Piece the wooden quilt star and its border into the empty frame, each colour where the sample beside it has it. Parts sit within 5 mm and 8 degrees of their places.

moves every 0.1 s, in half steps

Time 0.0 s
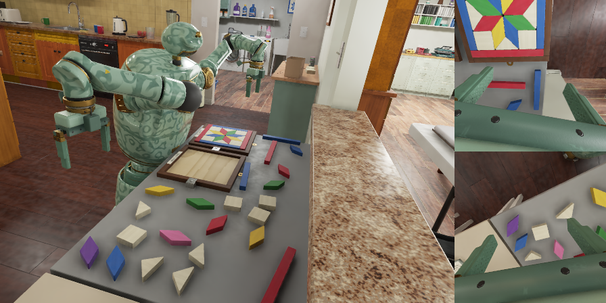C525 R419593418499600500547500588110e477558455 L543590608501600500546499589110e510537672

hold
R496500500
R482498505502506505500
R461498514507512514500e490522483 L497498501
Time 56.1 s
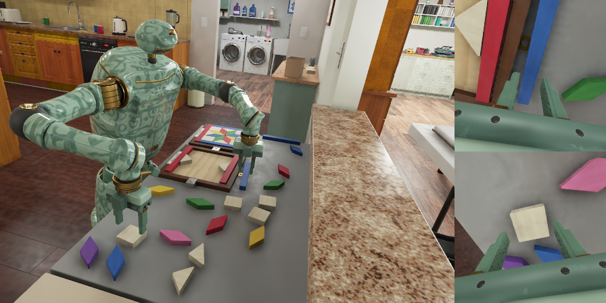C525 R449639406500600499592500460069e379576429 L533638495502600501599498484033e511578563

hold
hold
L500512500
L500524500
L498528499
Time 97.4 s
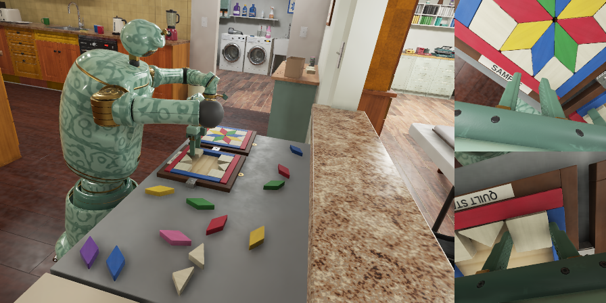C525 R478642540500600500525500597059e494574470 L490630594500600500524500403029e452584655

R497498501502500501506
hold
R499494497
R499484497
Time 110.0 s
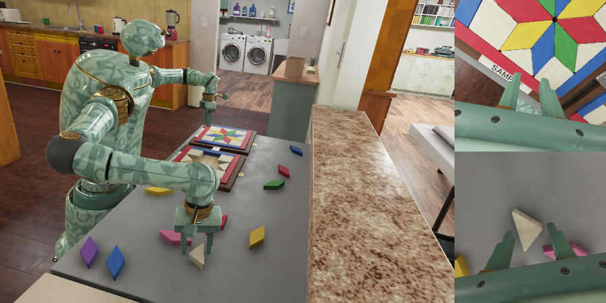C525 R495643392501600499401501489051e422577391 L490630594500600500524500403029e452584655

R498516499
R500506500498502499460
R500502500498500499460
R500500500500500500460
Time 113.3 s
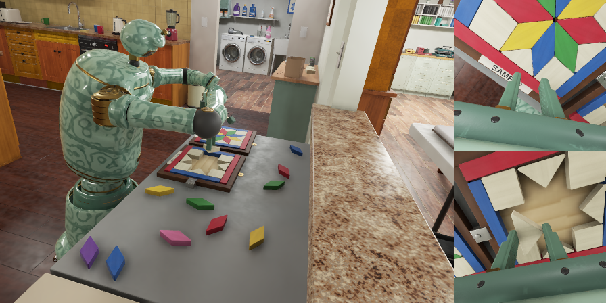C525 R495631530500600500473500404038e493577457 L490630594500600500524500403029e452584655

R501538546501494498500
R500530524
R500516509
R499508502
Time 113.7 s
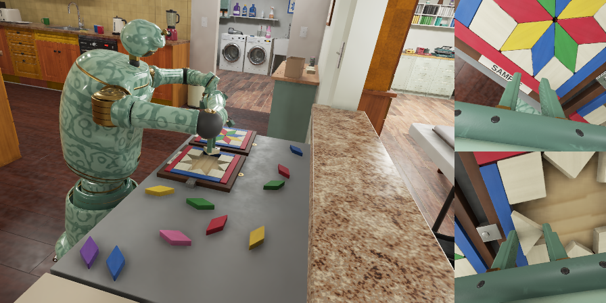C525 R495637537500600500476500403038e494581464 L490630594500600500524500403029e452584655

hold
hold
hold
R500498500
R504500502
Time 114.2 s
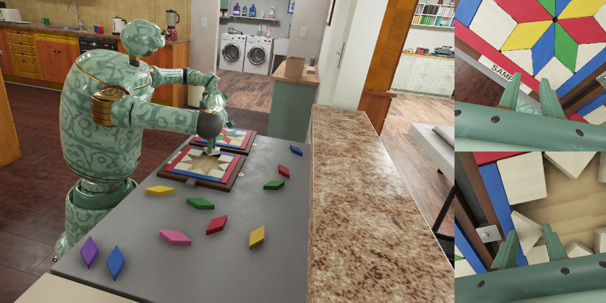C525 R495638537500600500476500403038e494581464 L490630594500600500524500403029e452584655

R504504502498500499500
R500508500
R500508500
R500508500
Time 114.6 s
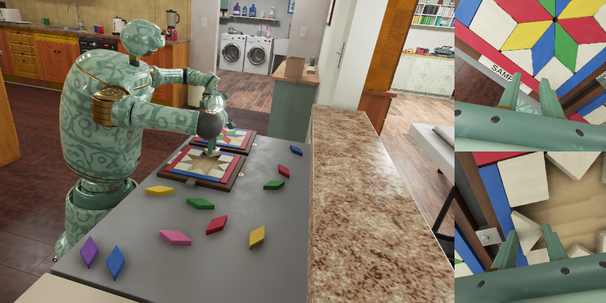C525 R496639537500600499476500403038e494582464 L490630594500600500524500403029e452584655

R499510502
R499510502
R499508502
R499506502
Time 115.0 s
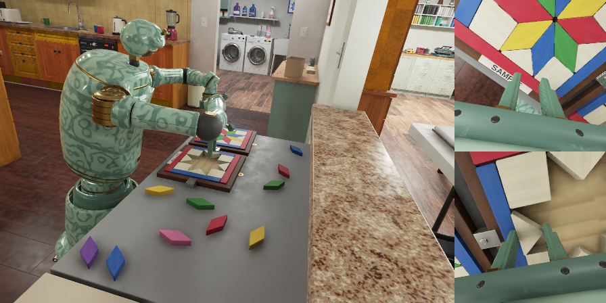C525 R496642537501600499475499403038e494583465 L490630594500600500524500403029e452584655

R499502502
hold
hold
R499498502502500501510
R499498502502500501506
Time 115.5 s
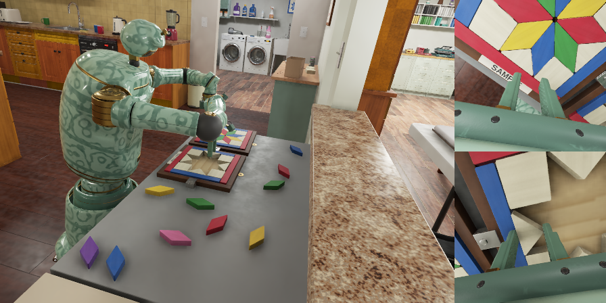C525 R496642538500600499475500403048e494583465 L490630594500600500524500403029e452584655

hold
hold
hold
R500492500
R502482496500498500500
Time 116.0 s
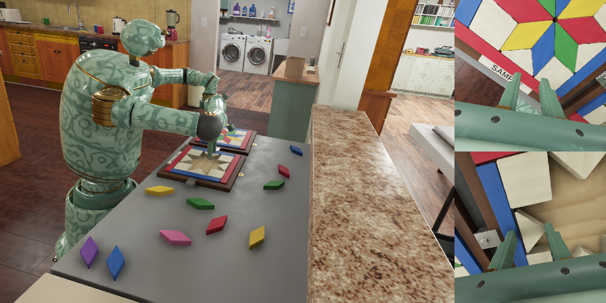C525 R496641538500600500475500403044e494583465 L490630594500600500524500403029e452584655

R511466490500492500500
R523458482500486500500
R542464468500478500500
R560478454500468500508
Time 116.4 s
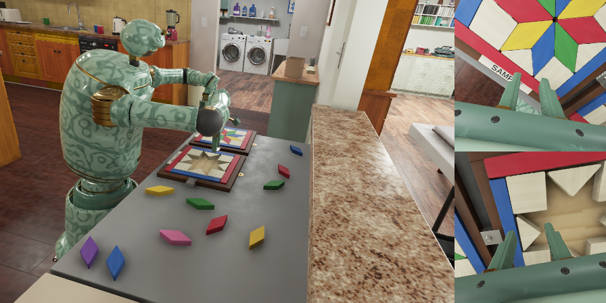C525 R502634533500600500486500401044e494577461 L490630594500600500524500403029e452584655

R570492446500462500500
R574498441500458500500
R577498440502456501500
R579498439503456499500
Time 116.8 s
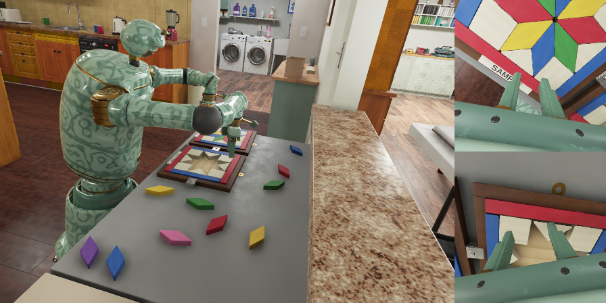C525 R518633521500600500517500401052e493573453 L490630594500600500524500403029e452584655

R579498439501456498500
R577498440501456498500
R577498440500456500500
R579498441500458500500
